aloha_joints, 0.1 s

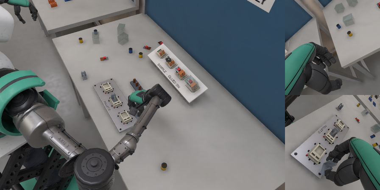R joints 105 95 -105 109 123 -72 -74, 368 -362 78, -1 0 -100, 17 99 0, 17, tips 15 30 124, 24 61 126, 6 62 125, -10 41 59, -21 41 54. L joints 73 116 -60 126 105 -53 -4, 376 412 185, 1 0 -100, -97 26 -1, 39, tips 15 -20 124, 21 -74 125, 4 -74 125, -12 -75 122, -28 -77 109. Torso joints 256. Base. Camera -35 -720 846, 49 40 -77, 65 -76 2
[1.267, 2.027, -1.053, 2.192, 1.832, -0.927, -0.062, 0.41, 0.015, -0.020, 0.124, 0.021, -0.074, 0.125, 0.004, -0.074, 0.125, -0.012, -0.075, 0.122, -0.028, -0.077, 0.109, 1.835, 1.666, -1.835, 1.897, 2.146, -1.260, -1.297, 0.18, 0.015, 0.030, 0.124, 0.024, 0.061, 0.126, 0.006, 0.062, 0.125, -0.010, 0.041, 0.059, -0.021, 0.041, 0.054, 0.256, 0.000, 0.000, 0.000]

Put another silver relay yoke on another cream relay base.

[1.268, 2.028, -1.052, 2.193, 1.833, -0.928, -0.062, 0.41, 0.015, -0.019, 0.124, 0.021, -0.074, 0.125, 0.004, -0.075, 0.125, -0.012, -0.075, 0.122, -0.027, -0.077, 0.109, 1.920, 1.763, -1.902, 2.128, 2.043, -1.128, -1.009, 0.02, 0.015, 0.037, 0.123, 0.023, 0.058, 0.125, 0.006, 0.059, 0.124, -0.010, 0.040, 0.060, -0.021, 0.041, 0.054, 0.255, 0.000, 0.000, 0.000]
